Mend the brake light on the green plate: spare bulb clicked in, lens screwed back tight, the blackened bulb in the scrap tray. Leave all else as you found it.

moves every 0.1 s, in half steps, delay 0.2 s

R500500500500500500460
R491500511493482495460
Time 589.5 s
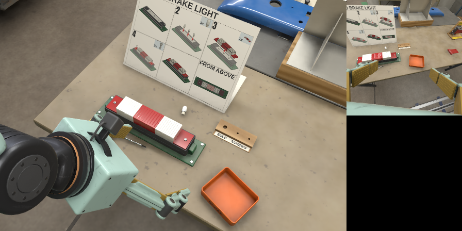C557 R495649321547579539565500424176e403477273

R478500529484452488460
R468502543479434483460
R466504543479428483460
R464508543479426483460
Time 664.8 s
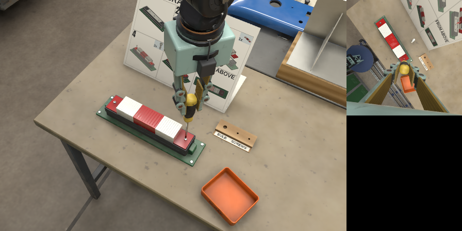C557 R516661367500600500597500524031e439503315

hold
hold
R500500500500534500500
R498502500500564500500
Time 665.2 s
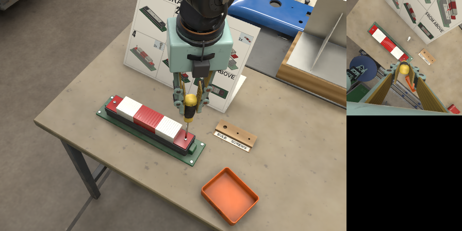C557 R516661367500600500600500509031e439503315

R498508500500552500500
R498512500500516500500
R500510500500472500500
R500504502500436500500
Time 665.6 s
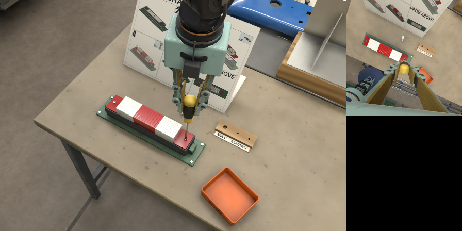C557 R516662367500600500597500477031e439503316

R502502502500418500500
R500502502500414500500
R500502500502416500500
R500502500502416500500
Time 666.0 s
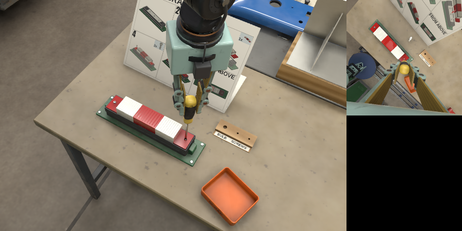C557 R516662367500600500597500523031e440504316

R502502502500416500500
R501502504500416500500
R500502502502416500500
R500502500502416500500
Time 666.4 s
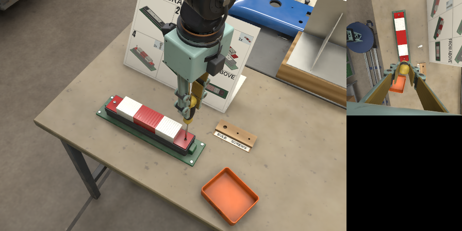C557 R516662367500600499566501575031e440504316

R500502502502416500500
R500502502502416500500
R500502502502416500500
R500502502502416502500
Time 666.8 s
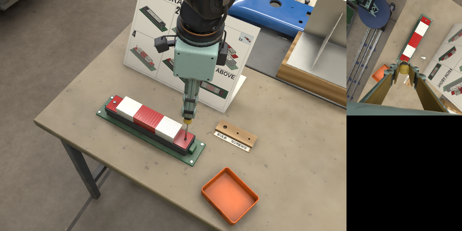C557 R516662367500600499509501600031e440504316

R500502502502418500500
R498502502502418500500
R498502502502416500500
R500502502502416502500
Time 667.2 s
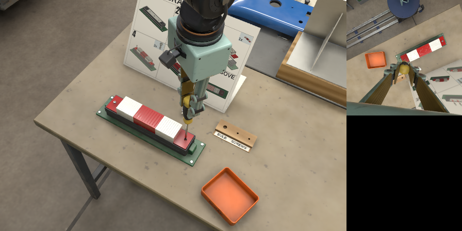C557 R516662367500600499450501587031e440504316

R500502500502416502500
R498502500502416502500
R498502500502416502500
R498502500502416502500
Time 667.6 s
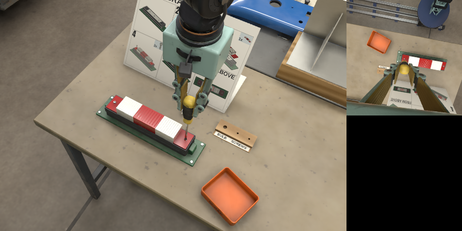C557 R516662368500600499409501541031e440504316

R498502500502418502500
R498502500500418502500
R498502500500416502500
R500502500500416502500
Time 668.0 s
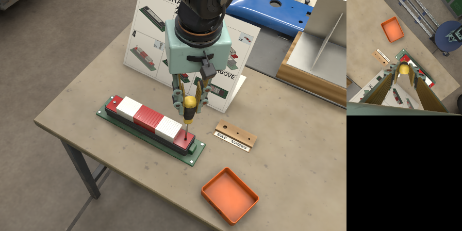C557 R516662367501600500402501480031e439503316

R500502498502418502500
R500502500500418502500
R500502500500416502500
R498502500500416500500
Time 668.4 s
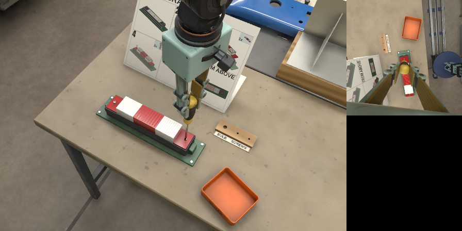C557 R516662367500600500432500426031e439503316

R500502498500424502500
R500494500500456502500
R500488500500492502500
R498488500500536500500
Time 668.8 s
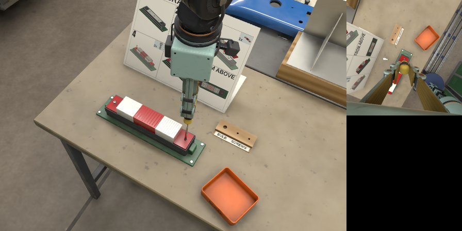C557 R516662367500600500483500401031e439503316

R500494500500568498500
R500500502500582500500
R500500502500582500500
R500500500500582500500
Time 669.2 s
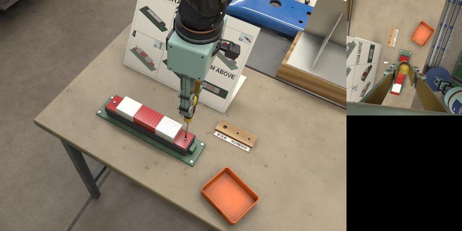C557 R516661367500600500453500412031e439503316

R500500500500582500500
R500498500500582500500
R500498502500582500500
R500500502500582500500
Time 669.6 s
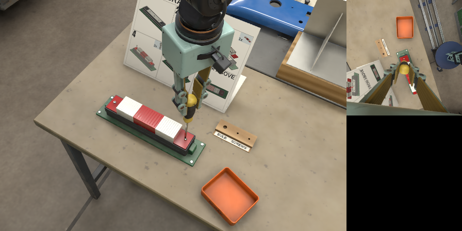C557 R516661368500600500411500455031e439503316

R502500500500582500500
R502500500500582500500
R500500500500582500500
R500500500500582500500
